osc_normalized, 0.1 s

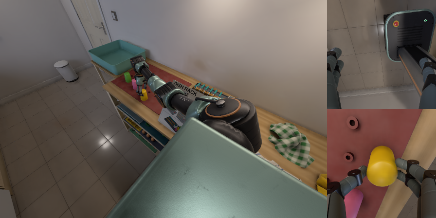R 629 -455 939, 0 0 -100, -33 94 0, 44, tips 0 -31 146, 12 30 147, -12 30 147. L 146 259 788, -5 -4 -100, -16 -99 4, 126, tips 0 75 145, 12 -74 147, -12 -74 147. Base. Head -50 51. Camera 101 -59 1522, 40 -48 -78, -77 -64 0

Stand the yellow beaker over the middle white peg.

[0.000, 0.000, 0.000, 0.000, 0.000, 0.000, 0.56, 0.000, 0.013, -0.001, 0.000, -0.012, -0.002, 0.000, -0.010, -0.003, 0.000, 0.000, 0.000, 0.000, 0.000, 0.000, -1.00, 0.000, 0.000, 0.000, 0.000, 0.000, 0.000, 0.000, 0.000, 0.000, 0.000, 0.000, 0.000, 0.000, 0.000]
